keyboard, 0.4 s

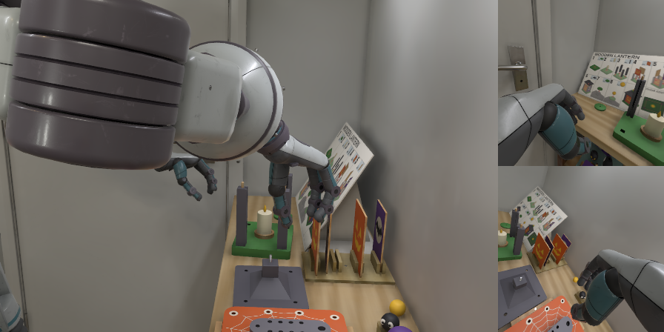R 104 336 873, 7 100 5, 86 -9 49, 41, tips 21 27 153, 30 89 155, 6 89 154. L -125 499 1467, 58 76 -29, -63 20 -75, 40, tips 22 -28 153, 30 -88 154, 5 -88 155. Base. Camera 1414, 1 27 96, 100 -2 0

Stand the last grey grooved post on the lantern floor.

R> d25 f16 s87 q10 l1 L> x1
